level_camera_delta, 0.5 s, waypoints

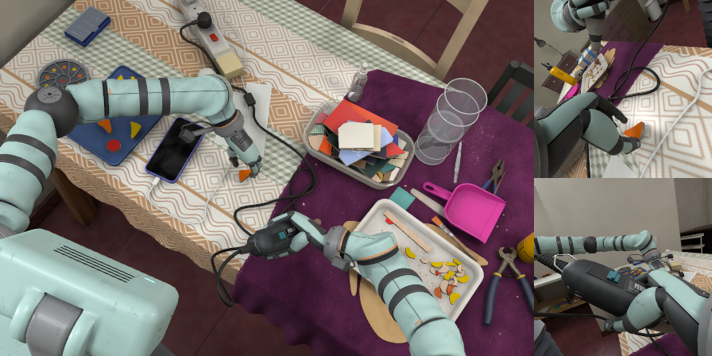R 63 1007 362, -86 44 -28, -36 -11 93, 13, tips 11 14 106, 21 47 104, 5 33 91. L 25 1125 568, 0 100 0, -81 0 58, 17, tips 13 -19 105, 13 -60 106, 5 -36 63. Base. Camera 1155, 6 90 44, 100 -7 0

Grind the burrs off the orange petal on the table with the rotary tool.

R500499500500500500487t503515499i496486494m501497496 L500519500500499500501t500500500i500500500m500500500 B500500500
